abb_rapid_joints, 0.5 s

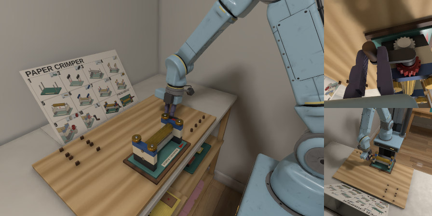R joints 12 28 10 116 -3 42 -108, 509 -4 901, 2 16 -99, -100 4 -1, 14. Torso joints 477. Camera 207 479 1277, 50 -69 -52, -81 -59 2
MoveAbsJ [12.3,28.3,10.3,115.7,-3.4,42.0,-108.1], vmax, fine, tool0;
g_MoveTo 14.4;
Set_torso [476.9];

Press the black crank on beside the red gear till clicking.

MoveAbsJ [14.7,28.9,11.7,115.1,-3.8,43.6,-112.3], vmax, fine, tool0;
g_MoveTo 0.0;
